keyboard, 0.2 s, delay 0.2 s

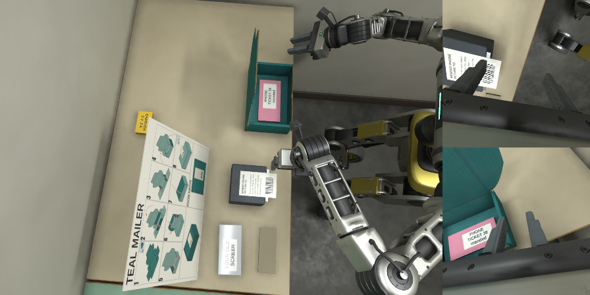R 248 872 595, -72 66 21, 28 0 96, 32. L 216 873 184, 0 100 1, 100 0 -6, 93. Base. Camera 1011, 1 96 27, 100 -1 0

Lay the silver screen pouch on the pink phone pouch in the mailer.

L> a32 f8 s41 z3
